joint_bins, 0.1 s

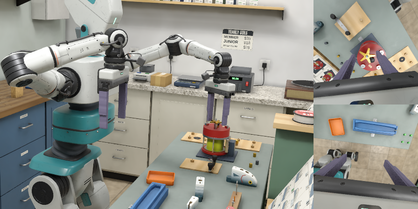R joints -23 109 54 118 121 -106 45, 320 -340 271, 0 0 -100, 0 -100 0, 128. L joints 117 30 -119 74 -63 83 96, 554 215 165, 0 0 -100, -87 50 0, 71. Torso joints 369. Base. Camera 877 -1585 654, -31 92 -23, 94 33 5

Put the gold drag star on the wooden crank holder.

128 128 128 128 128 128 128 255 125 129 134 126 126 132 87 141 128 128 128 128
